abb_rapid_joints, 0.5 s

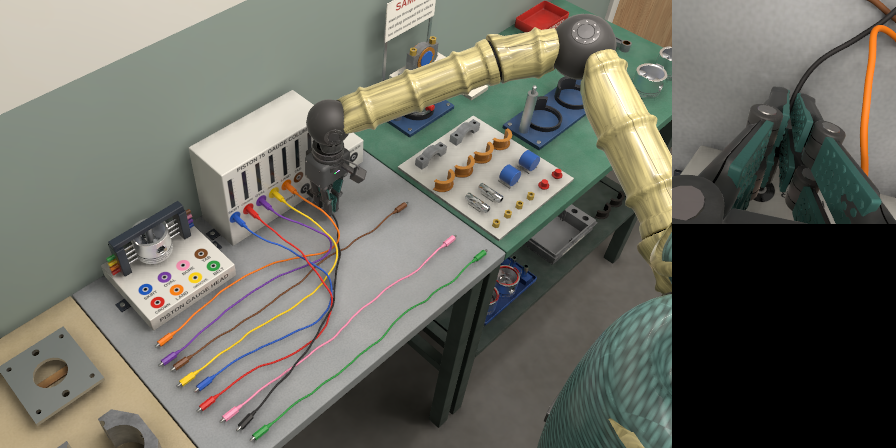R joints 117 34 57 95 -71 -71 58, 810 -157 44, 5 -1 -100, 11 99 0, 6. Torso joints 471. Camera 131 654 1174, 41 -52 -75, -78 -63 0
MoveAbsJ [117.3,34.3,56.9,94.5,-70.8,-71.0,57.7], vmax, fine, tool0;
g_MoveTo 5.5;
Set_torso [470.7];

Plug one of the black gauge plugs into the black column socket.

MoveAbsJ [116.9,33.5,56.8,92.3,-70.2,-71.2,56.2], vmax, fine, tool0;
g_MoveTo 0.1;
